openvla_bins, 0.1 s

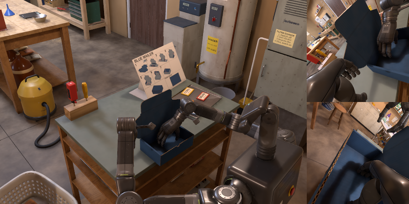R 88 212 1485, -4 81 58, -86 27 -44, 79, tips 14 1 124, 21 95 126, 4 94 125, -13 97 122, -28 97 106. L -92 183 1294, 2 79 62, 4 61 -79, 50, tips 15 -14 124, 21 -79 125, 4 -80 125, -13 -80 122, -28 -82 109. Base. Camera 1874, 2 -83 -55

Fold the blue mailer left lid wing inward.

128 128 128 128 128 128 215 128 127 128 127 129 128 128 128 128 128 128 128 128 128 128 123 126 130 130 118 118 135 128 128 128 128 128 128 128 128 128 128 128 128 128 128 128 128 128 128
